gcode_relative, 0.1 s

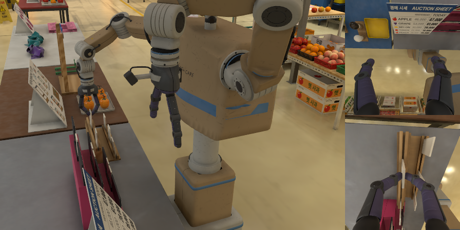R 336 -548 147, 0 0 -100, -100 5 0, 0, tips 0 -7 146, 0 10 146. L 312 352 511, 0 0 -100, 0 -100 0, 126, tips 0 75 146, 0 -74 147. Base. Camera 579 1021 888, -35 -83 -44, -92 39 2

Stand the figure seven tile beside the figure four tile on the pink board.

T1 G91 G1 X0.4 Y8.2 Z13.7
